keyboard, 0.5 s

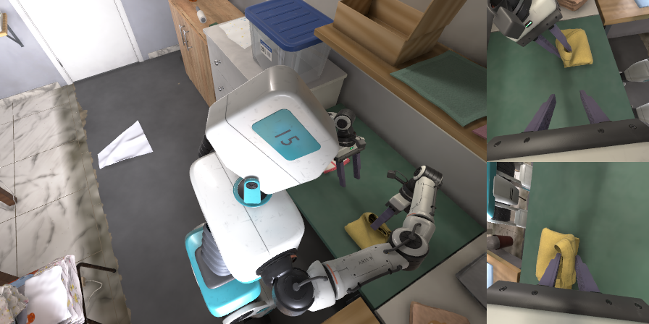R 471 975 398, -34 91 -23, 76 41 50, 35. L 387 913 560, 23 88 -41, -88 0 -48, 62. Base. Camera 1452, -3 81 58, 100 4 0

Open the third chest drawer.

R> d19 r4 w12 i9 l14 z39
